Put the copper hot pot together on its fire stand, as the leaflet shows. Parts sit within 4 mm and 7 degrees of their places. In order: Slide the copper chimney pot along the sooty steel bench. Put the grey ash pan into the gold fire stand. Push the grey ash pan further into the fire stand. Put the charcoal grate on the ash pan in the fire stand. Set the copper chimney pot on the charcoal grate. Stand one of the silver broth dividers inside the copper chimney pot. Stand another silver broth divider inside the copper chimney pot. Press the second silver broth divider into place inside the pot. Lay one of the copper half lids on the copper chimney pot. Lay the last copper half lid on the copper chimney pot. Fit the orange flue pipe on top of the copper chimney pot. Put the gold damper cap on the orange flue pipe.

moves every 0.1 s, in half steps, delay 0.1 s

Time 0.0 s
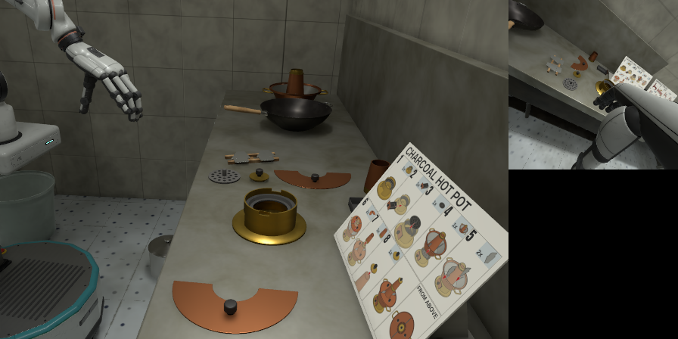C524 R398589541499600500598501482136t521485675i530648677m506649678r482650673l460647646e276494585

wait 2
Ri501500500m501500500r500485502l500497502
Ri503500500m502500500r501441491l502469509
Ri503500500m503500500r502417458l509424494
Rr503431425l510415454
Rr502470436l506447436
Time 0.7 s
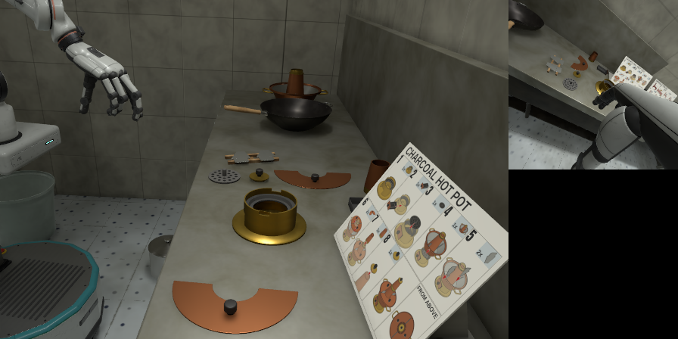C524 R398589541499600501598501482136t521485675i533648677m508649678r484572645l466586649e276494585

Rl501486452
Rr501500492l500501482
Rr501500497l501500495
Rl501500497 B500503500
Rl501500497 B500509500
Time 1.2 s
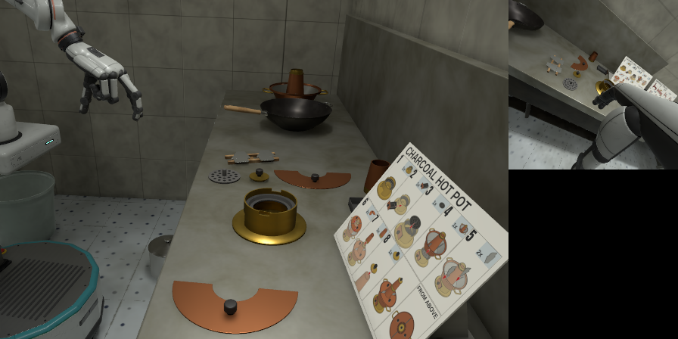C524 R398589541499600500598501482136t521484675i533648677m509649678r486557595l470554589e276494585

Rl501501498 B500519500
Rl501501498 B500529501
Rl500501499 B500538501
Rl500501499 B500545501
R499498502 B500551501
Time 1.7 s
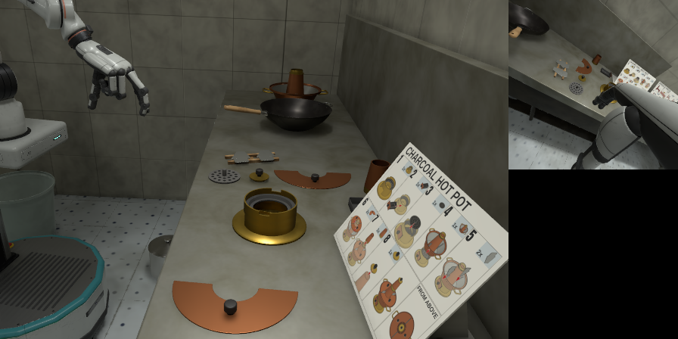C524 R401589555499600501598501483136t521484675i533648677m509649678r486557594l470555585e278494596

B500558501
B500563501
B501565501
B501567501
B500570501
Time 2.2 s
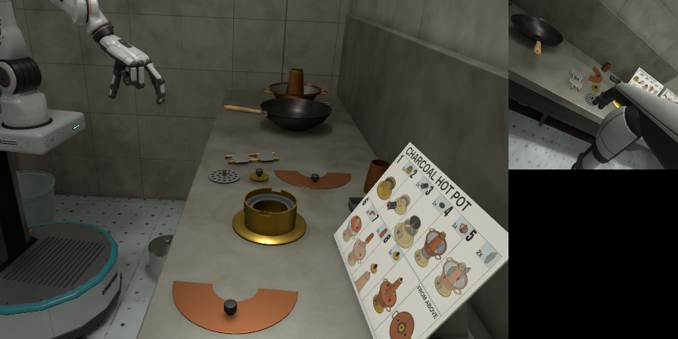C524 R406588588499600501599501483136t521484675i533648677m509649678r486557594l470555585e283494627

B500570502
B500566502
B500563501
B500558501
B500553501
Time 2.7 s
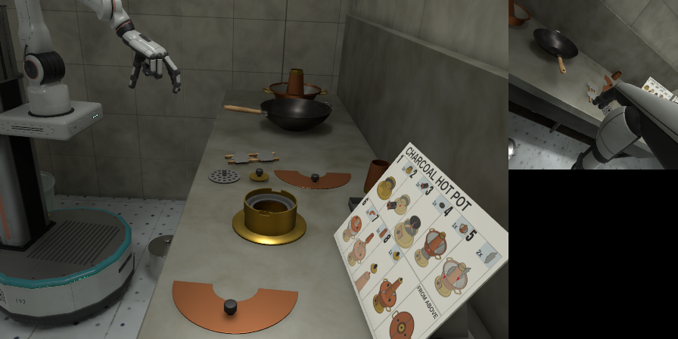C524 R413588625499600500599501483136t521484675i533648677m509649678r486557594l470555585e289494664

R499500498 B500547501
B500540501
B500531501
B500522500
B500512500
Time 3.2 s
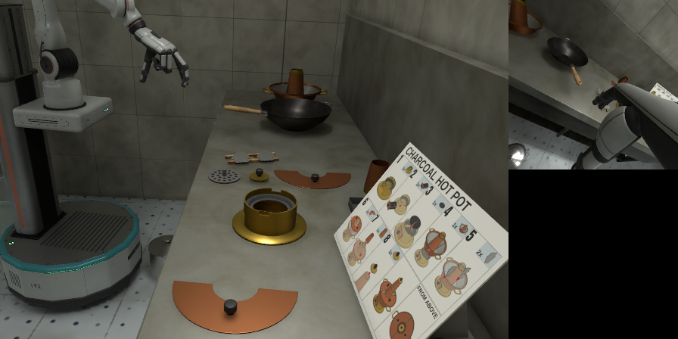C524 R416588647499600500599501484136t521484675i533648677m509649678r486557594l470555585e293494688

hold
hold
hold
hold
R508502515500496500500t500502501i501496501m500498500
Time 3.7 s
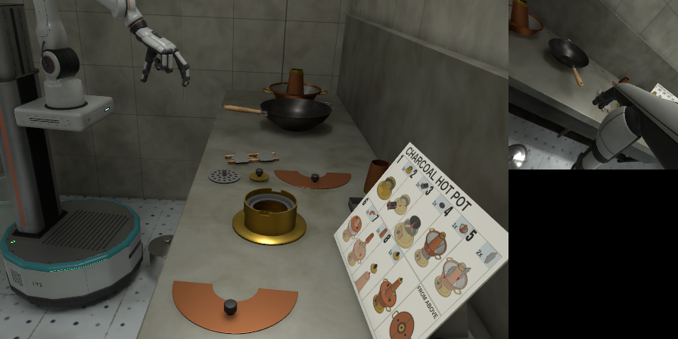C524 R417588649499600500599501484136t521484675i533648677m509649678r486557594l470555585e294494691

R520506533501492498500t500507501i501490501m500493500
R532510555503488497500t500511501i500486501m500488500
R540512570504484495500t500513501i500489500m500488500
R548514580504482493500t500512500i500489500m500488500
R550514587505482491500t500512500i500490500m500488500
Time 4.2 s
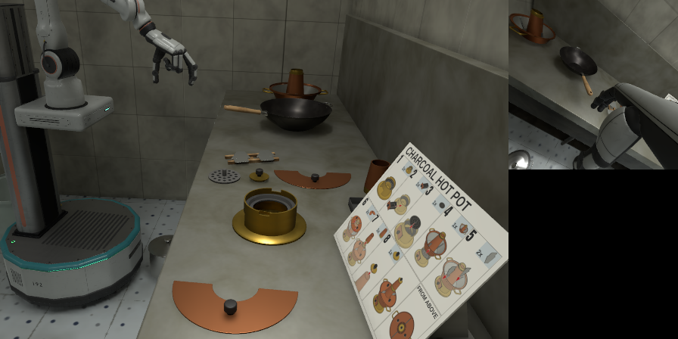C524 R425591662501600502600499494114t521498677i534632678m509636678r486557594l470555585e297494689

R551514592505484489500t500511500i500489500m500488500
R552514592506486487500t500512500i500489500m500488500
R552516592508486488500t500511500i500489500m500488500
R553514590508488488500t500510500i500489500m500488500
R551514590506490487500t500510500i500488500m500488500
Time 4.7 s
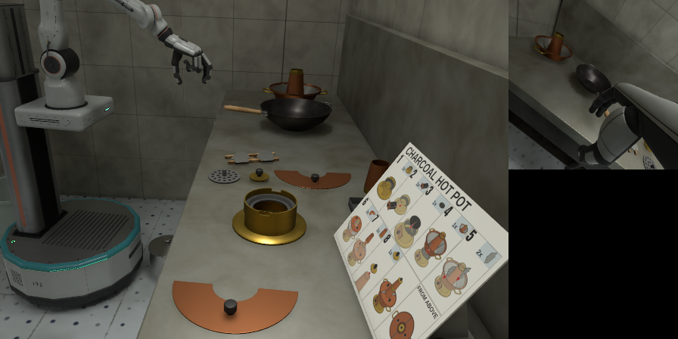C524 R439595686509599506599490509077t521516677i534614678m509616678r486557594l470555585e306494686

R551514592506492487500t500509500i500488500m500488500
R552514594506492487500t500509500i500487500m500488500
R551514592506494487500t500510500i500487500m500488500
R552514592504496487500t500510500i500486500m500488500
R551512592504498487500t500511500i500493500m500488500
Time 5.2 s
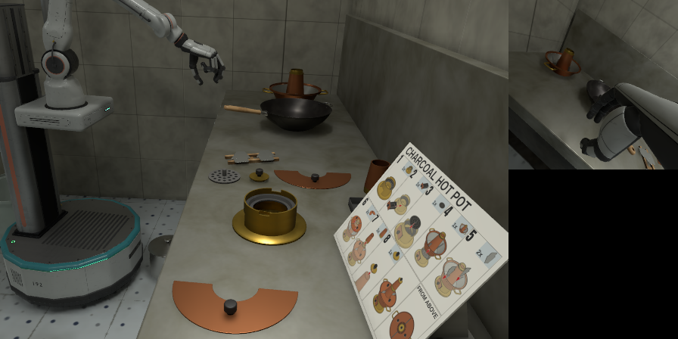C524 R454600711518598510597481515042t521531677i534594679m509596678r486557594l470555585e319495687

R552510594502498486500t500511500i500495500m500495500
R552510594502500486500t500507500
R553508597501502488500t501508498i499493498m500495498r500500498l500500498
R551506596501502488500t500501500i500499500m500497500r499500500l500500499
R551504596499504489500t500503499i500499499m500499499
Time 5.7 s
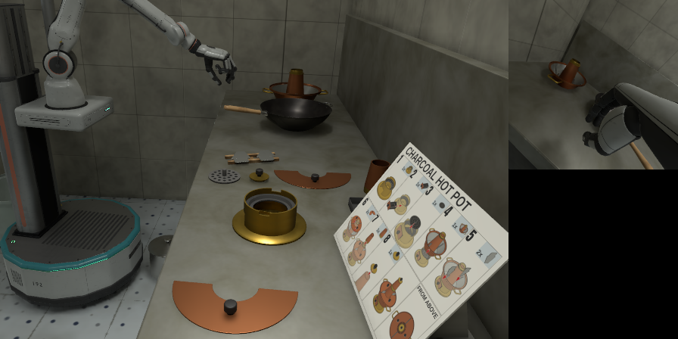C524 R469606735528595510594471516018t522545676i533584678m509586677r486557593l470556584e334500694

R553506597499506489500t501515496i499494498m500495498r500501498l500500498
R555510597499506489500t499501500i500501500m500500501r500501500l500500501
R556512595499506489500t500502500i500499500m500499500r500500499l501500500
R553510590501506490500t499493503i501505502m500503502r500500502l501500502
R554512593501506488500
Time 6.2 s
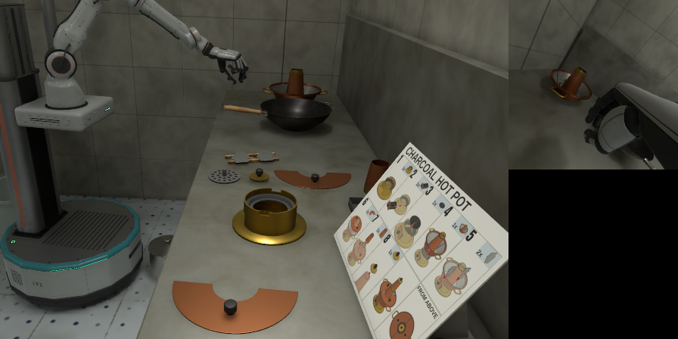C524 R484610760535593507593464512012t522550675i533583677m509584677r486557593l470556584e349509707

R553512590501506488500m500502501r500500501
R553514590503506488500i500501500
R553516590505506489500
R552518586506506487500
R549516581506504487500
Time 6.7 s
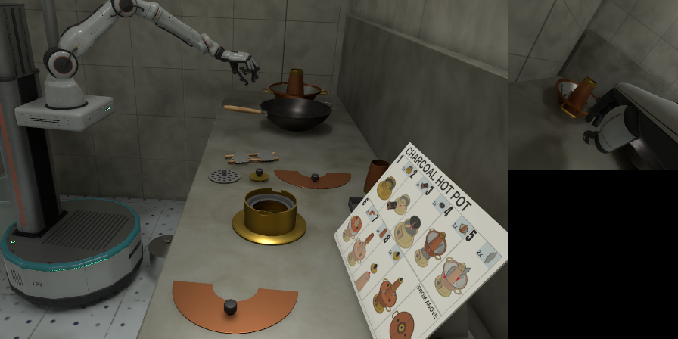C524 R499616785543590506590457507018t521547677i534586678m509586678r486557594l470555585e362526722

R544516571505504489500
R535516552505504491500
R524514534504502493500
R513504514
hold
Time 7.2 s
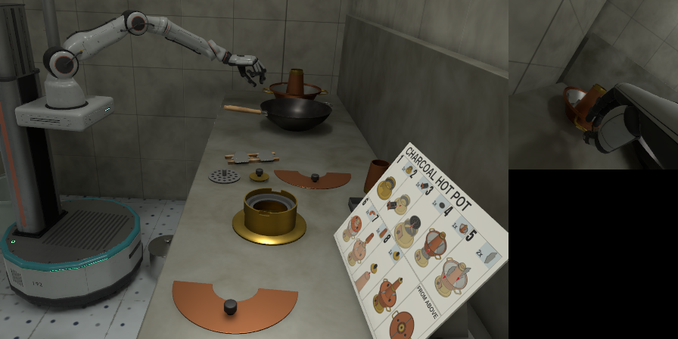C524 R509621800548587508587452503018t521547677i534586678m509587678r486557594l470555585e369545733

hold
hold
hold
hold
R499496498501500498500
R497494495
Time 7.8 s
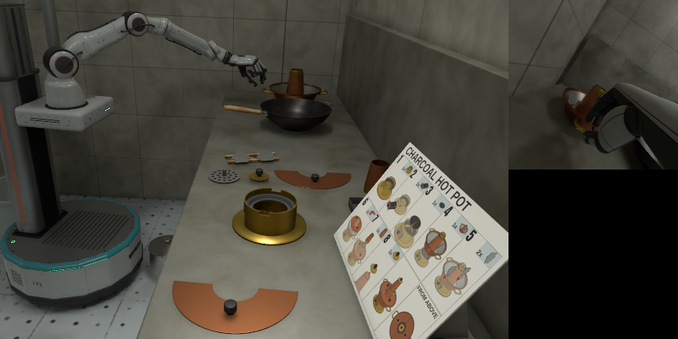C524 R510620800549587508587451503018t521547677i534586678m509587678r486557594l470555585e369546733

hold
hold
hold
R505508497
R513518498
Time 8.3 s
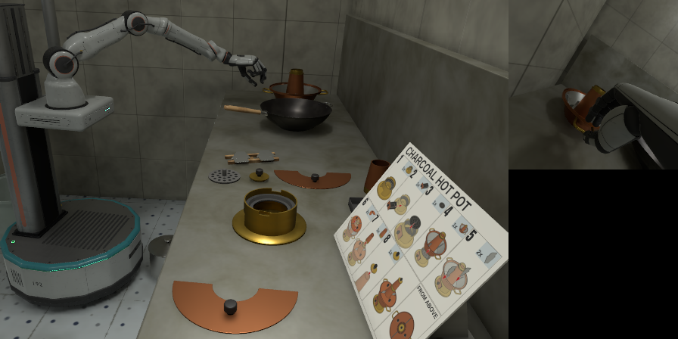C524 R510620800550586508587450503018t521547677i534586678m509587678r486557594l470555585e369545733

R518526497
R517524499
R513520499
R510518501
R508516502500500500500
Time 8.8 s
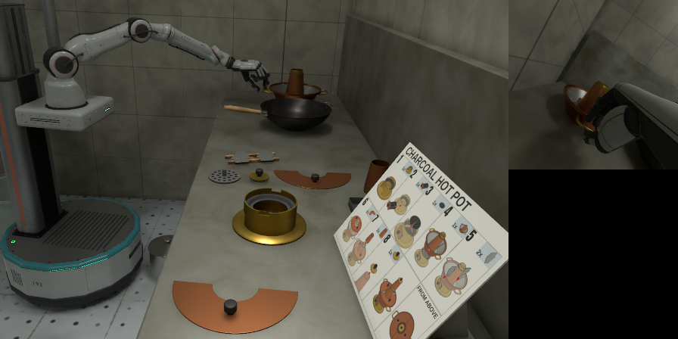C524 R514627799549587508587450503018t521547677i534586678m509587678r486557594l470555585e373553733

R508514502
R504506499
R501500498
hold
Rt500504500i500496500m500497500
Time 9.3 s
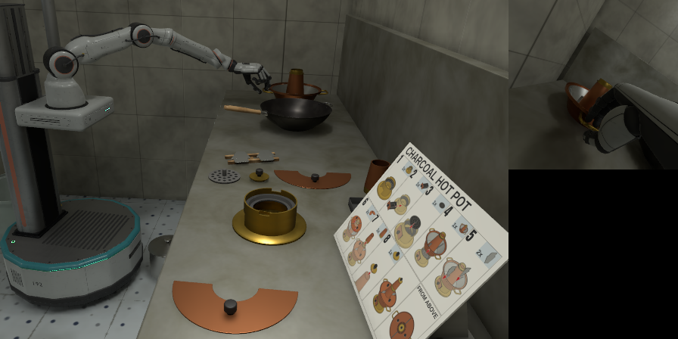C524 R516630800549587508587451503018t521547677i534586678m509586678r486557594l470555585e374558734

Rt500507500i500494500m500495500
Ri500494500
Rt500506500i500494500m500495500
Rt500506500i500499500m500495500
Rt500502499i500497499m500499500
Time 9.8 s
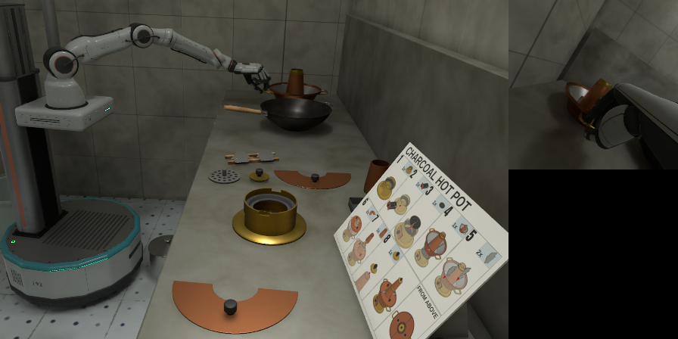C524 R516630800549587508587451503006t521553678i534580679m509580678r486557594l470555585e374558734

Rt501509497i499494498m500497498r500500498l500500498
Rt501516494i498490497m500494496r500500496l500500496
Rt502521492i497488496m499491495r500500496l501500496
Rr500500496l501501496
Rt502520493i498488496m499491496r500500496l501501496
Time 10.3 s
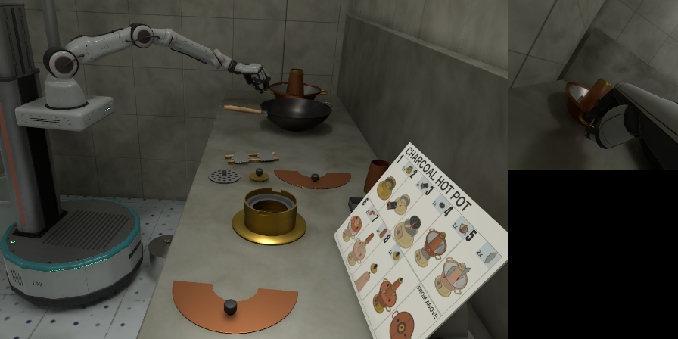C524 R516630800549587508587451503003t521555676i534579679m509579678r486557590l470556581e374558734

Rr500500496
Rr500501496l500501497
R495494496r500501496l500501497
R489494488500494500500
R483494479500488500500i497488495r499501496l500501497
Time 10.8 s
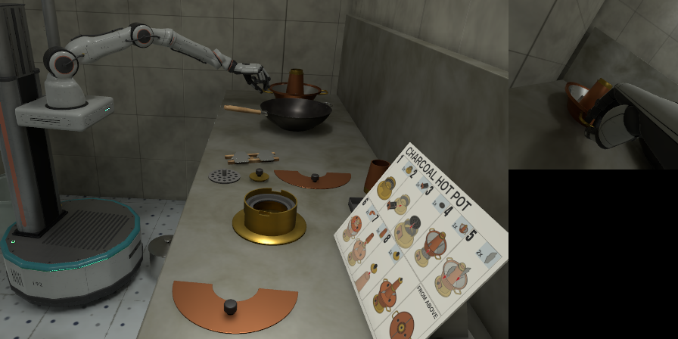C524 R516630800549587508587451503002t521555677i535579679m508579678r486558584l470558575e374558734

R477494471500486500500
R475494470502486501500
R472494467502484501500r500502498l500501499
R471494464500484500500
R471494463500484500500
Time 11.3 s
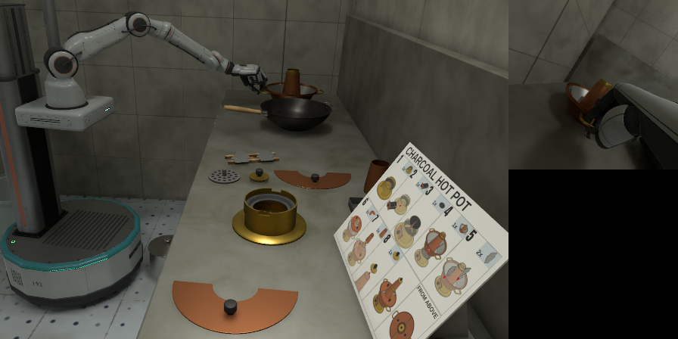C524 R511630793548586515585450514002t522555677i534580679m508579678r486559580l469559573e373546728

R471494464499484502500
R471494463501486502500
R471494463502486501500
R469494462500484500500
R469494462499484502500
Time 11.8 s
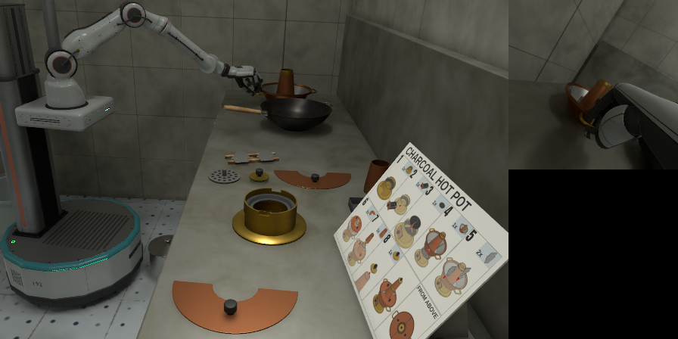C524 R504630784546586521582450526002t522556676i534580679m508579678r486560579l469559572e371536720

R469494458499484502500
R461494449501482502500
R453494439501480502500
R448494435499480502500
R449494433500480500500
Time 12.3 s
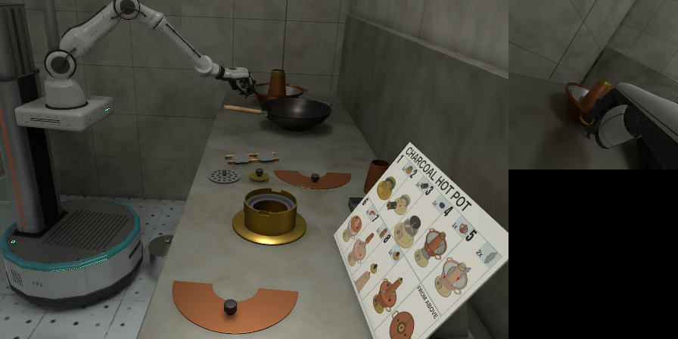C524 R494630772542586528578450539002t522556676i534580679m508579678r486560579l469559572e368527711

R448494435502480501500
R448496435501482502500
R448496435499484502500
R448494435499486502500
R449496433501486502500
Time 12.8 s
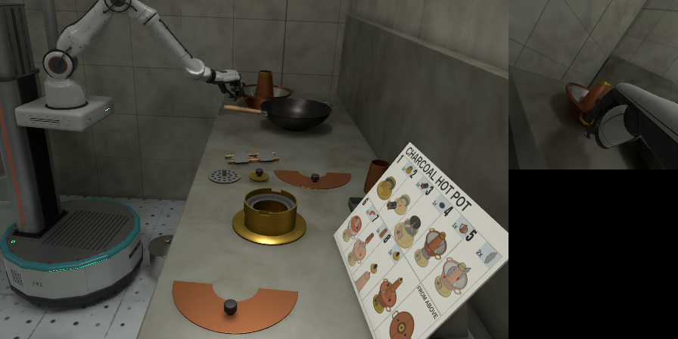C524 R480630755537586534570450550002t522555677i534580679m508579678r486560579l469559572e364519699

R450496434501488502500
R450496436499488502500
R448496435499490502500
R450496436499490502500
R452496436499490502500
